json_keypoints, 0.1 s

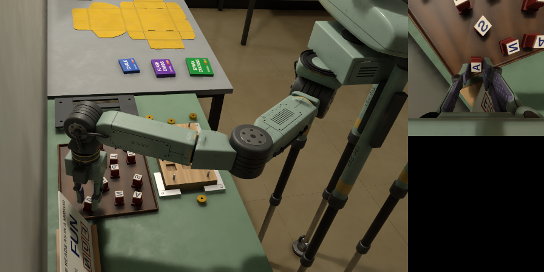R 854 103 49, 0 0 -100, -91 42 0, 28. Base. Camera 881 838 879, -30 -71 -63, -95 28 14
{"arm": {"points": [853.8, 102.6, 168.9, 875.4, 92.5, 48.9, 831.7, 113.0, 49.0]}, "base": [0.0, 0.0, 0.000]}

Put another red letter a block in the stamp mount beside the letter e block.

{"arm": {"points": [853.7, 102.6, 164.1, 875.3, 92.5, 44.1, 831.7, 112.9, 44.2]}, "base": [-0.1, -0.1, 0.000]}
